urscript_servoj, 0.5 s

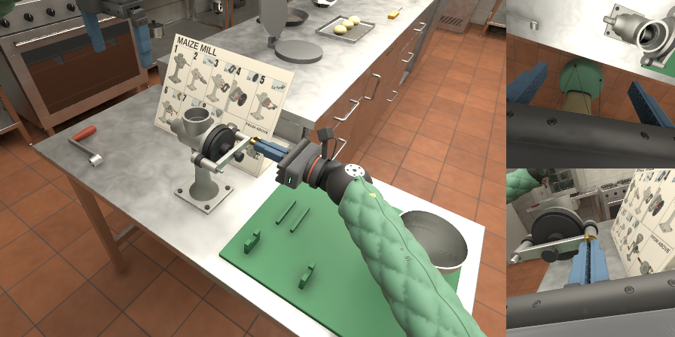R joints 82 66 -86 108 -3 43 -92, 748 -213 189, 9 100 -1, 100 -9 -1, 3. L joints 103 30 -66 106 -70 115 -97, 641 38 378, 0 0 -100, 0 -100 0, 110. Torso joints 498. Base. Camera 267 -444 620, 65 33 -69, 49 -87 4
servoj([1.4361, 1.1508, -1.4944, 1.8791, -0.0551, 0.7533, -1.6022]) # right
rq_move(248) # right
servoj([1.7893, 0.5161, -1.1506, 1.8498, -1.2206, 2.0085, -1.6893]) # left
rq_move(0) # left
set_torso([0.498])
set_base([0.000, 0.000, 0.0000])

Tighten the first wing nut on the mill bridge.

servoj([1.4352, 1.1497, -1.4937, 1.8788, -0.0538, 0.7525, -1.6020]) # right
rq_move(158) # right
set_base([0.000, 0.000, -0.0001])
